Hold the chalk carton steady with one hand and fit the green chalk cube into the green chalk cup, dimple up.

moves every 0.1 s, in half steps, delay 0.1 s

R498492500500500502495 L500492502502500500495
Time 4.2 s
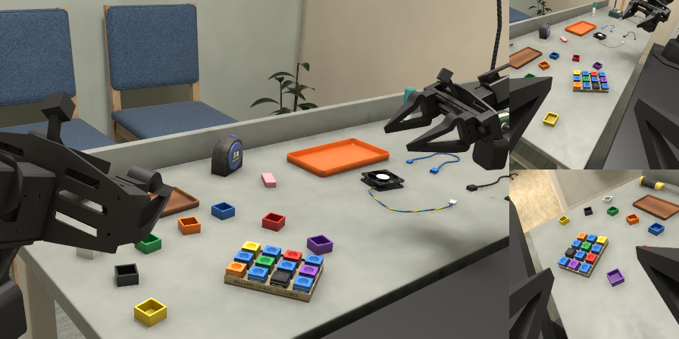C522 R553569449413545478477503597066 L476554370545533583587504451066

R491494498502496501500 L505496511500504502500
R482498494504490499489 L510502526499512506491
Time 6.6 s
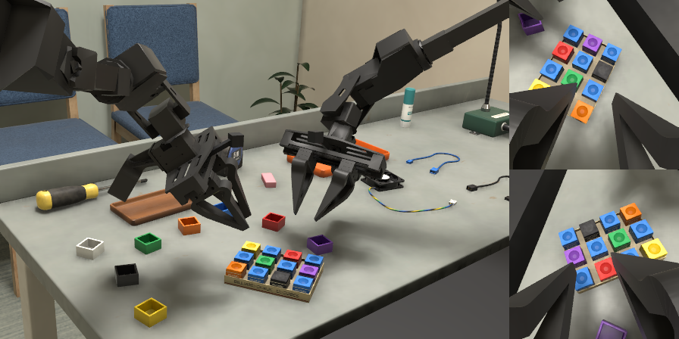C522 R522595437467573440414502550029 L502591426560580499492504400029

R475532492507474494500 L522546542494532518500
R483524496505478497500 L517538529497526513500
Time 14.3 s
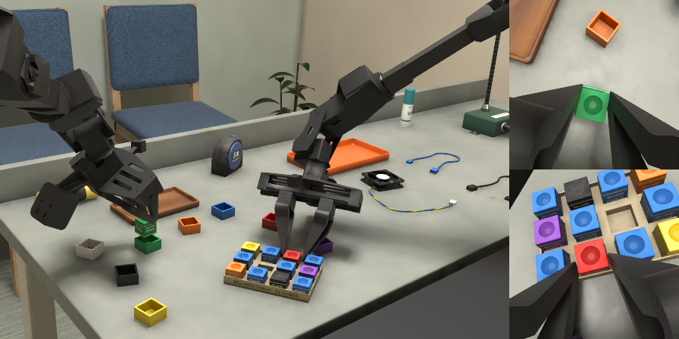C522 R520611437480577439408506538025 L467602447536585538574499433021

hold
hold
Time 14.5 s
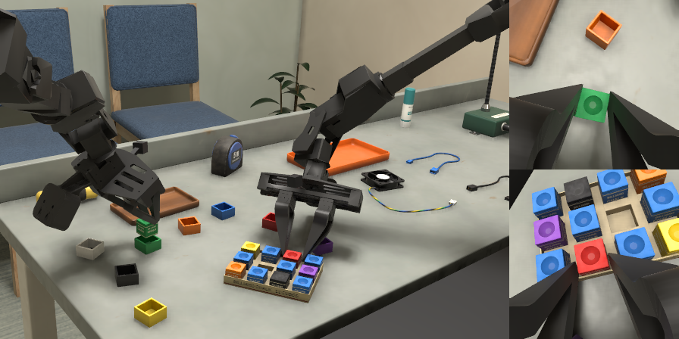C522 R520611437480577439408506538025 L468602448536585538574499433021

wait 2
L503490505504500499500
L504498501502500500500
L504502499500500498500
L503508497
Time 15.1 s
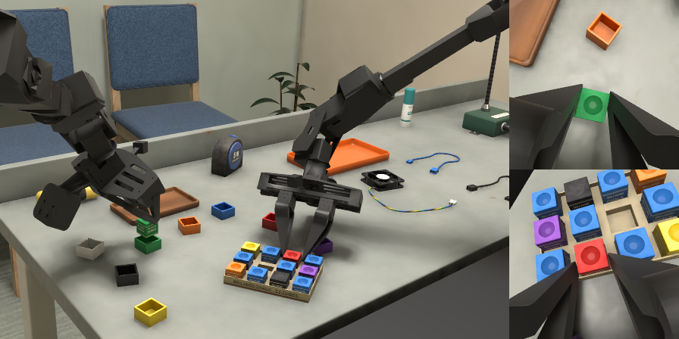C522 R520611437480577439408506538025 L467602448536585539574499433021

L504508499498500499500
L502508500
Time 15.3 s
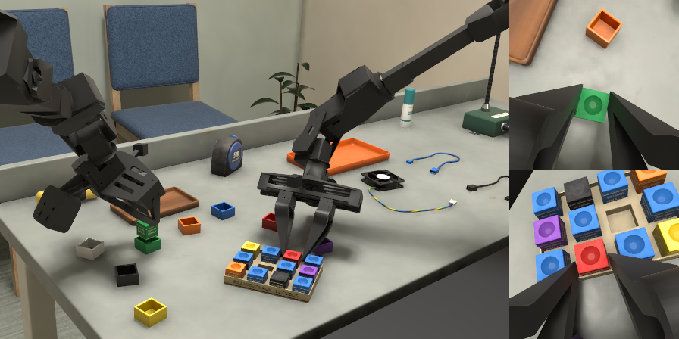C522 R520611437480577439408506538025 L468603448536585538574498433021

L502510500
L502516500
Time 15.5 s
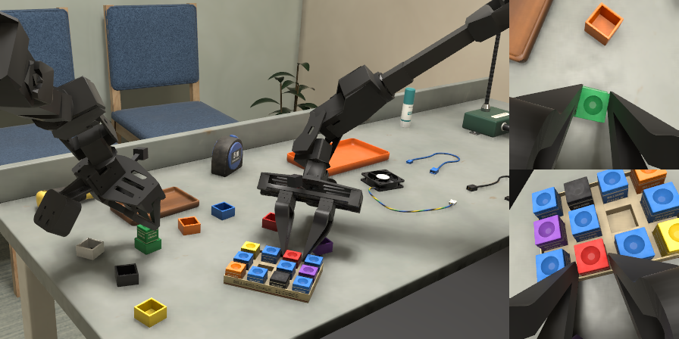C522 R520611437480577439408506538025 L468604447537585537574497433021

L502522500
L502518501
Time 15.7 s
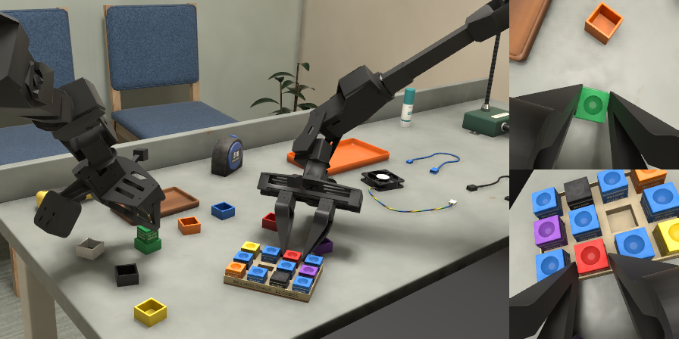C522 R520611437480577439408506538025 L468605447537585537574497433021

hold
hold
